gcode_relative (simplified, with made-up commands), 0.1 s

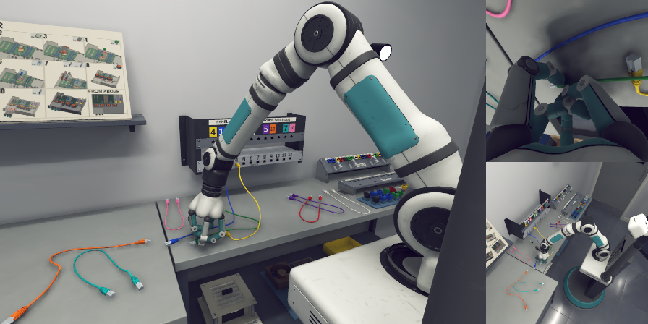R 522 278 871, 2 23 -97, -93 -34 -10, 22, tips 0 -19 133, -14 4 115, 11 16 133, -11 15 133, 21 8 90. Base. Camera -142 447 1308, 87 -40 -27, -41 -91 2

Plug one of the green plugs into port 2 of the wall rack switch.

G91 G1 X0.2 Y-0.4 Z-2.4 A0.0 B0.0 C0.0 S21.9
